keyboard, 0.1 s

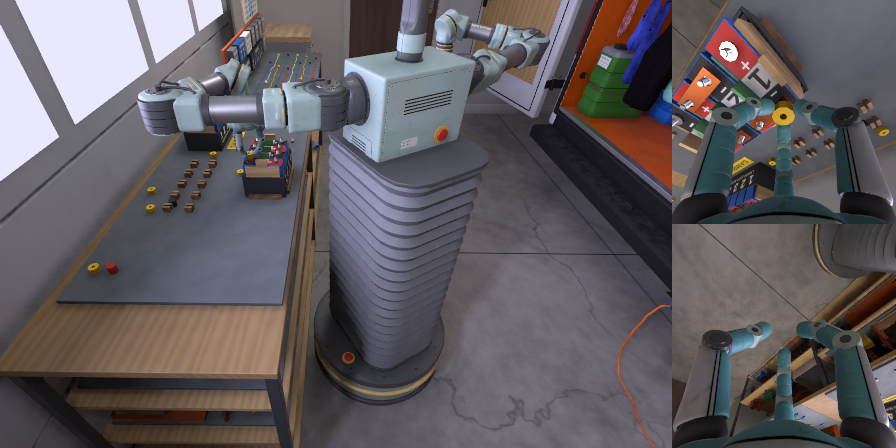R 393 497 1399, 0 100 0, -98 0 -18, 34, tips 0 -25 146, 22 12 147, -22 12 147. L -278 564 1038, 0 100 0, -20 0 -98, 27, tips 0 22 147, 18 -10 147, -18 -11 146. Base. Camera 729, 1 64 77, 100 -1 0

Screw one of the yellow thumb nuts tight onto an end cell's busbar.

L> x1
